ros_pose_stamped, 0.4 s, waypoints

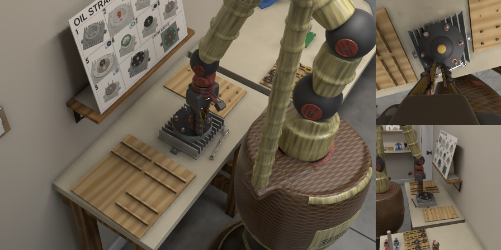R 278 200 88, -1 0 -100, 22 -98 0, 14. Camera -600 755 1329, 56 -32 -77, -47 -88 3
pose: {position: {x: 0.2780, y: 0.2004, z: 0.0878}, orientation: {x: -0.994, y: -0.111, z: 0.004, w: 0.000}}
gripper: {position: 0.0144}

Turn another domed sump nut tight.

pose: {position: {x: 0.2667, y: 0.2040, z: 0.0867}, orientation: {x: -0.994, y: -0.108, z: -0.002, w: 0.000}}
gripper: {position: 0.0128}
